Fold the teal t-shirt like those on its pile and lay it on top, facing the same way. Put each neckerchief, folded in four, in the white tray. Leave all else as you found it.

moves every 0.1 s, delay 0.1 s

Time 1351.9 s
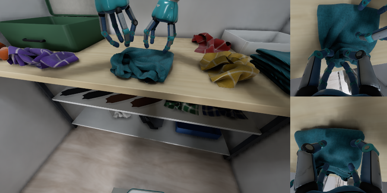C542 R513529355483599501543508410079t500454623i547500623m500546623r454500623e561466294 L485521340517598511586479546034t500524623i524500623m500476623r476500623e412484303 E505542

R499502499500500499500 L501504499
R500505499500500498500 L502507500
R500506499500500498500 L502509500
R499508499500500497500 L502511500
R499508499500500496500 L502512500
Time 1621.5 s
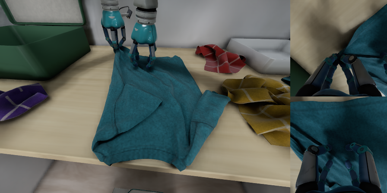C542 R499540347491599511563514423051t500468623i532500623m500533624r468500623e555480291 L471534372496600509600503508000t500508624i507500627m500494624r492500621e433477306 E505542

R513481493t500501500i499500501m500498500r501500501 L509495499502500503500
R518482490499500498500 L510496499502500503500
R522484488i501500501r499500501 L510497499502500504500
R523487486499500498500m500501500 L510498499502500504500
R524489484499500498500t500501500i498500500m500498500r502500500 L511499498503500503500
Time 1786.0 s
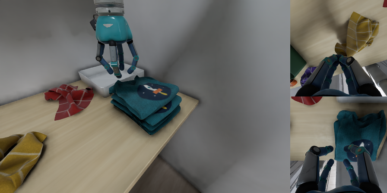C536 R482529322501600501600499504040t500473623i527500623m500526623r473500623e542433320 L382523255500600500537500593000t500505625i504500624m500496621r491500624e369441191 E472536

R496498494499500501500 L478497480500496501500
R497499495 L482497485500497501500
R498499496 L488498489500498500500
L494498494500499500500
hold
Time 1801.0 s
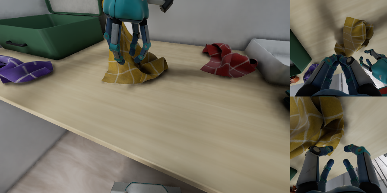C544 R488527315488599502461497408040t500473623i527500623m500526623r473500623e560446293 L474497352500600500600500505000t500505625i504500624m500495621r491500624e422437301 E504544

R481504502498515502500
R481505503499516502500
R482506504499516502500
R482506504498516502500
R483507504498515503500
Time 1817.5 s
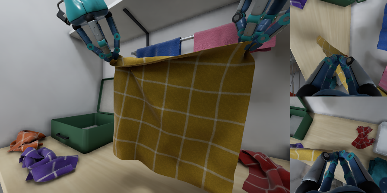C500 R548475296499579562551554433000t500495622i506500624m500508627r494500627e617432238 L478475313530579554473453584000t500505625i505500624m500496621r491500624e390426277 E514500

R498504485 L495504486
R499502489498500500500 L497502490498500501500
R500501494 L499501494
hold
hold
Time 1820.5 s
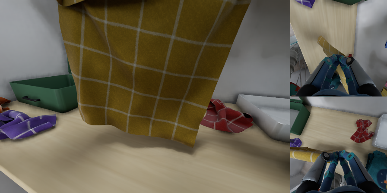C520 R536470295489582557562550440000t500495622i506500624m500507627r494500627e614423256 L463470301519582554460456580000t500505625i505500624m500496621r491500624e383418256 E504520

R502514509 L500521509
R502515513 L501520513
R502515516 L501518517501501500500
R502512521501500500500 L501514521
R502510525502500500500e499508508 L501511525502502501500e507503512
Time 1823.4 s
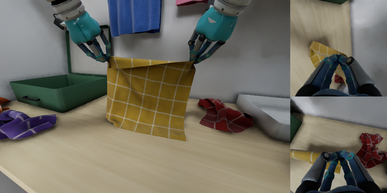C520 R540499337488577563562556444000t500495622i506500624m500507627r494500627e611444274 L466499343521576561467447578000t500505625i505500624m500496621r491500624e394432281 E504520

R497484496 L497487496496496499500e500491494
R495477493498500500500 L496481493494494498500e500488492
R494473490497500499500 L495476491492492497500e498489490
R492470488497500499500 L494474488491491496500e496490489
R491470485497500499500 L493475485490490496500
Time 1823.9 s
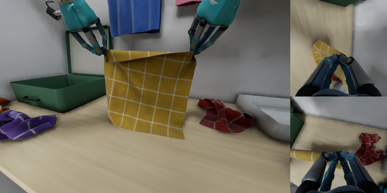C520 R538491335489579561562554442000t500495622i506500624m500507627r494500627e610439273 L464492341518581556458455579000t500505625i505500624m500496621r491500624e393428277 E504520

R492473483496500499500 L492478483489489496500
R492477481496500499500 L493482481489489496500
R491482479496500499500 L493485480490489497500
R491484477495500499500e494486494 L492487478490489499500
R492485474494500499500 L492489474489489500500
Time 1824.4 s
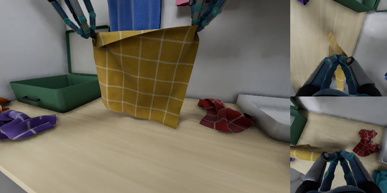C520 R533478326490583555562548439000t500495622i506500624m500507627r494500627e606432270 L460482331515589542440474575000t500505625i505500624m500496621r491500624e391424272 E504520

R492486471495500499500 L492490471489489500500
R491488468495499499500 L492491469490489499500
R491490467494500499500 L491493468490489499500e494493487
R492492467495500499500 L491494468491489500500
R493494470496500499500 L493496470492491500500
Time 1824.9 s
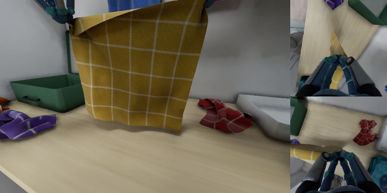C520 R529472310492588546563541434000t500495622i506500624m500507627r494500627e603425267 L455478315508596526425489565000t500505625i505500624m500496621r491500624e388421265 E504520

R495497476497500500500 L495497476493493500500
R496498483497500500500 L496498482495495500500
R498499490 L497499490497497500500
hold
hold
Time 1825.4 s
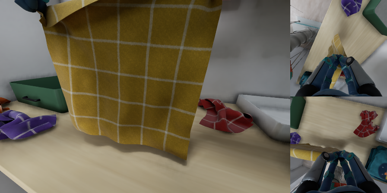C520 R526471298492591541564537432000t500495622i506500624m500507626r494500627e602422265 L452477304505598517417495556000t500505625i505500624m500496621r491500624e385420261 E504520

hold
hold
hold
hold
hold
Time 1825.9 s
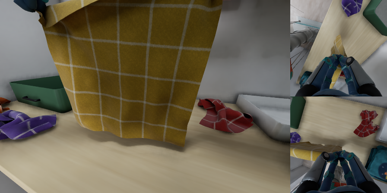C520 R526471298492591541564536432000t500495622i506500624m500507626r494500627e602422265 L452477304505598516417495556000t500505625i505500624m500496621r491500624e385420262 E504520

hold
hold
hold
hold
hold
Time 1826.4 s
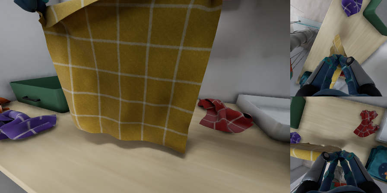C520 R526471298492591541564536432000t500495622i506500624m500507626r493500627e602422265 L452477304505598516417495556000t500505625i505500624m500496621r491500624e385420262 E504520

hold
hold
hold
hold
hold
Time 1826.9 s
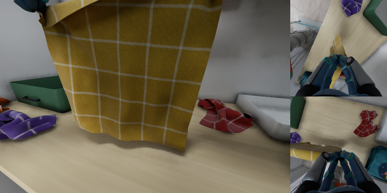C520 R526471298492591541564536432000t500495622i506500624m500507626r493500627e602422265 L452477304505598516417495556000t500505625i505500624m500496621r491500624e385420262 E504520

hold
hold
hold
hold
hold
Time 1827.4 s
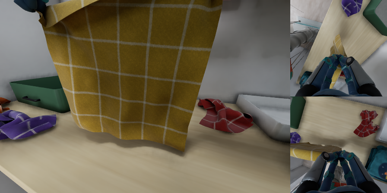C520 R526471298492591541564536432000t500495622i506500624m500507626r493500627e602422265 L452477304505598516417495556000t500505625i505500624m500496621r491500624e385420262 E504520

hold
hold
hold
hold
hold
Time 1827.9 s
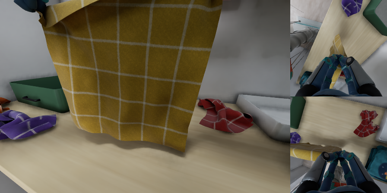C520 R526471298492591541564536432000t500495622i506500624m500507626r493500627e602422265 L452477304505598516417495556000t500505625i505500624m500496621r491500624e385420262 E504520

hold
hold
R500501499 L500505499
R500504499 L500513499
R501508499 L500521500m500532469
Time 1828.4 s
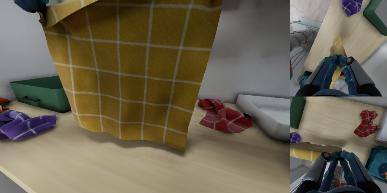C520 R526471298492591541564537432000t500495622i506500624m500507626r493500627e602422266 L452478304506598517417495556000t500505625i505500624m500496621r491500624e385420262 E504520

R501511500 L500526500
R501512500 L501527500
R502512500t500513491i478500484m500472480r530500480e501502501 L502525500
R504511502t500516489i474500480m500469476r534500476 L504519502
R508508505501500500500t500518487i471500477m500465472r537500472 L508513505
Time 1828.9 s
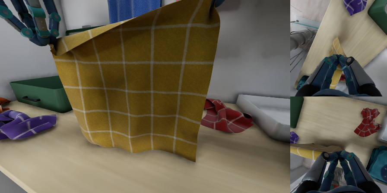C520 R526478299492591541564536432000t500495622i506500623m500507626r493500627e602424267 L453492304506598516417495556000t500505625i505500624m500495622r491500624e385423266 E504520

R516507513502500500500t500521484i468500472m500463467r540500466 L515509512e517498514
R522507520t500523482i466500468m500460462r543500461 L521506518e524496517
R523507524502500500500t500525480i463500464m500458458r545500457 L522505522
R521507525502500500500i464500464 L519506523
R516508525502500500500 L514508523
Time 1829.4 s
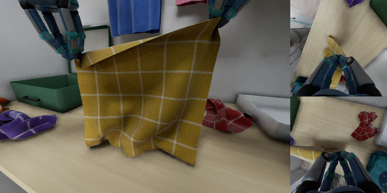C520 R535482307492590544563538433000t500495622i505500623m500507626r494500627e609429266 L462497312505599516417495556000t500505625i505500624m500495622r492500624e395423274 E504520

R511510524503500501500 L510509522501500499500
R509511524503500501500 L508510522502500499500
R508512523503500500500 L506511522
R506513523503500500500 L505512522
R505514524503500500500e499508506 L504513522502500500500
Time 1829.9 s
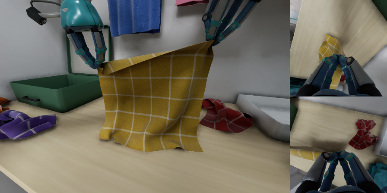C520 R541489321491588547563542435000t500495622i505500623m500507626r494500627e613436268 L468503324506598517417495556000t500505625i505500624m500495622r492500624e403427283 E504520

R503515523503499500500 L502513520
R501513520503499501500 L500512518
R500511515502500501500 L499509514
R499507511 L499506510501499500500
R499503505501500500500 L499502505
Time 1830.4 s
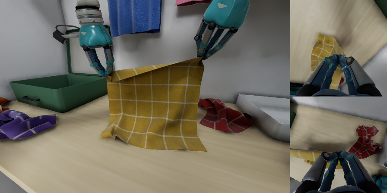C520 R543497333490585551563545437000t500495622i505500623m500507626r494500627e612441272 L469511335507598519418495556000t500505625i505500624m500495622r492500624e408433288 E504520

hold
L500499499
hold
hold
hold
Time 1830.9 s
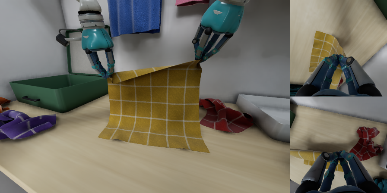C520 R543498335490585552563546437000t500495622i505500623m500507626r494500627e611442273 L469512336506598520417494556000t500505625i505500624m500495622r492500624e408434289 E504520

R500498499
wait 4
R501502502 L501502502
R503506506 L502506506
R505512511 L504511511
R507515514t500523482i466500469m500460463r543500462 L505514515
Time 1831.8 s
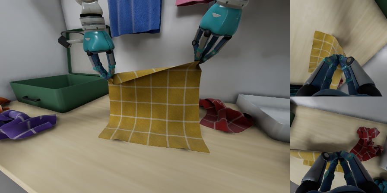C520 R543500336490585552563546437000t500495622i505500623m500507626r494500627e611443273 L470513338507598520417494556000t500505625i505500624m500495622r492500624e409435290 E504520

R507518516t500525480i464500465m500458458r545500457 L505517517
R507521516i464500464 L506519519
R507522516 L505520520
R508523517 L505520520
R507525518 L505521522
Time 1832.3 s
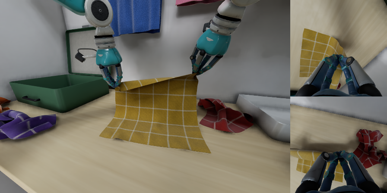C520 R547511345490585552563546437000t500495622i505500623m500507626r494500627e611450277 L473524348507598519417495556000t500505625i504500624m500495622r492500624e416444296 E504520

R506527519e493516509 L504523524
R504527518e491514509 L503522524m500533468
R503524515e492515508 L502519521
R501514506 L501511511501501500500
R500503494 L500502500
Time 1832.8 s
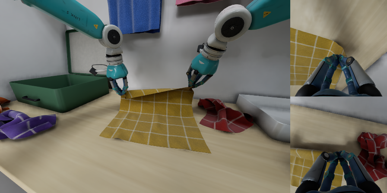C520 R549525355490585552563546437000t500495622i505500623m500507626r494500627e607459281 L476536360507598519417495556000t500505625i504500624m500495622r492500624e425457301 E504520

R497494479 L498496489501501500500
R495490469 L496495481
R494492466 L495495479500502500500
R494496465 L496496479500502501500
R495500467499500500500 L496499480499501501500e494488496
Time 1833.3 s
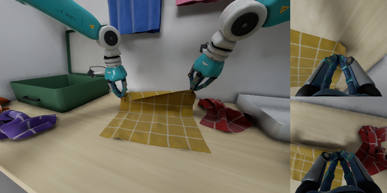C520 R547525344490585552563546437000t500495622i505500623m500507626r494500627e611457279 L475536355507598520419494558000t500505625i504500624m500495622r492500624e421454300 E504520

R495503469498500500500 L496500481499501501500
R495507470498500499500 L495501480499501501500
R495509471e502500499 L496502480499501501500
R496511471498500500500 L496503481498501501500
R496511472 L496503482498501500500
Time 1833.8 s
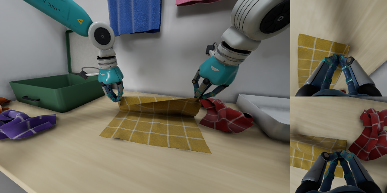C520 R544528327491586550563544436000t500495622i505500623m500507626r494500627e613457277 L473537344506598518421494561000t500505625i504500624m500495622r492500624e418449298 E504520

R496513473497500499500 L496504483499501500500
R495514474496499499500 L496504483499501501500
R496516475496499499500 L496505484
R497518476497500499500 L496506485499500501500
R497518479497500499500e495510505 L497506486498500501500
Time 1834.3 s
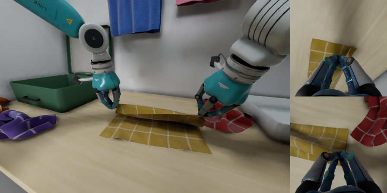C520 R542536313491588546563541434000t500495622i505500623m500507626r494500627e613461278 L471540335506599516422495563000t500505625i504500624m500495622r492500624e415447297 E504520

R497518481496500499500 L497505488
R498514485 L497504491
R499510489 L497503494
R500506494 L498501496499500501500
R500502497499499499500 L498499499
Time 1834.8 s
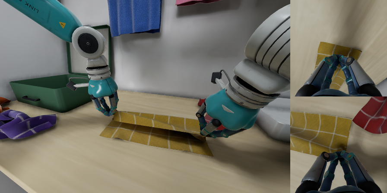C520 R540544305492590542563538432000t500495622i505500623m500507626r494500627e611466280 L470544329505599514423495563000t500505625i505500624m500495622r492500624e414447297 E504520

hold
R501499499
E500502
E498517
E495540
E492559
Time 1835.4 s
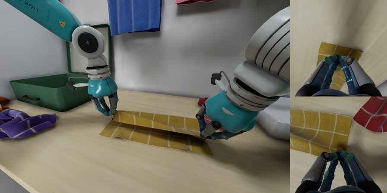C521 R540544304492590542564537433000t500495622i505500623m500507626r494500627e611466280 L470543329505599513423496563000t500505625i505500624m500495622r492500624e414447297 E504521

E492560
E495541
hold
hold
hold
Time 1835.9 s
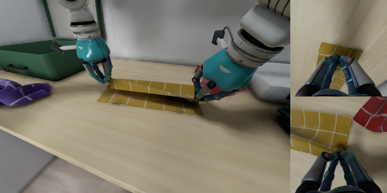C535 R537538307491590542566537434000t500495622i505500623m500507626r494500627e609461285 L467538329504599513421496561000t500505625i505500624m500495622r492500624e412441296 E502536

hold
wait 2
R501499496 L498499496
R500500493 L498499492
R500501491 L498500490498500501500
R500502490 L498501490497500501500
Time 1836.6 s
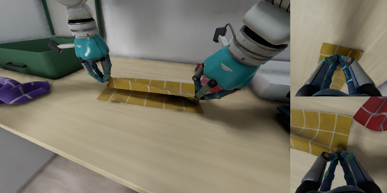C536 R537538306491590542566537434000t500495622i505500623m500507626r494500627e609461285 L467538328504599513421496561000t500505625i505500624m500495622r492500624e412441296 E502536

R500505492 L498504493497499501500
R500507494 L498506496498499501500
R500510496 L499510500
R500511498 L500512504
R501510500e498507501 L500511506
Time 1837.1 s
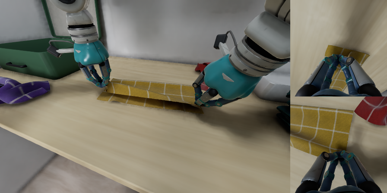C536 R537542303491590542566537434000t500495622i505500623m500507626r494500627e608464286 L466541325503600508421497561000t500505625i504500624m500495622r492500624e413443296 E502536

R501508501e500503501 L500509507
R501506501e499502501 L500506506
R502504501 L499503504
R501502501 L499500503
hold
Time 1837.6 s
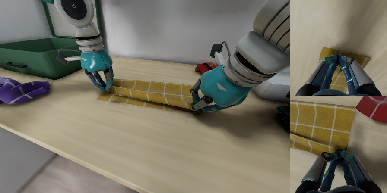C536 R537546304491590542566537435000t500495622i505500623m500507626r494500627e608466286 L467546328503600508421497561000t500505625i505500624m500495622r492500624e414447298 E502536

hold
hold
R502496502 L499495502
R502492505499500500500 L499491505
R503486509 L500486508
R504482512 L500483510
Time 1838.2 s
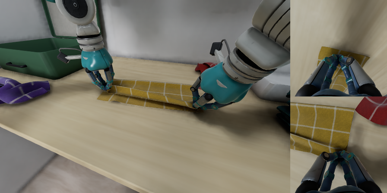C536 R537544305491591541566537434000t500495622i505500623m500507626r494500627e608465286 L467545329503600508421497561000t500505625i504500624m500495622r492500624e414447298 E502536

R504480515 L501482511
R504479518 L502482513
R505480520 L502484515
R505482521e503484496 L502485516
R505484522501500500500e502488497 L502488516501500500500
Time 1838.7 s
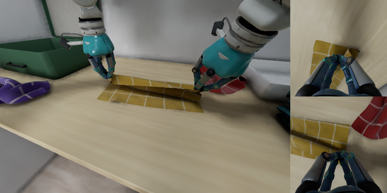C536 R539535314491591541566537434000t500495622i505500623m500507626r494500627e610457284 L469537335503600508421497561000t500505625i504500624m500495622r492500624e415445298 E502536

R505485523502500500500e503490497 L502489517
R506487525502500500500 L502489518502500500500
R506488526 L503491518502499500500
R506488527502500500500 L503492519502499499500
R506490527502499501500 L503493519502500499500
